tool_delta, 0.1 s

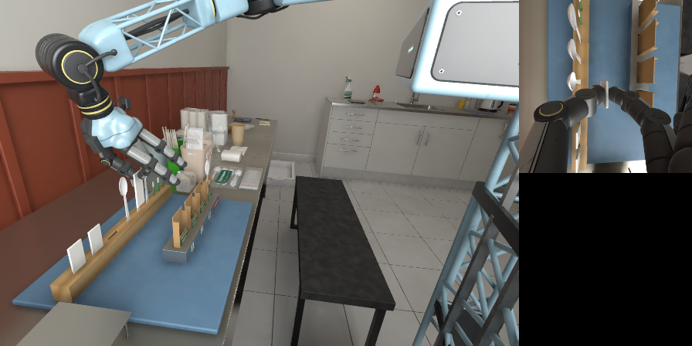R -291 270 629, 14 90 41, 99 -10 -13, 0, tips 0 -11 176, 30 111 168, 0 12 178, -30 113 166. Base. Camera 482, 2 37 93, 100 -7 0

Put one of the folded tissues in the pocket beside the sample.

R545541506497500500501t500504498i500501499m500494498r500499501 B500500500
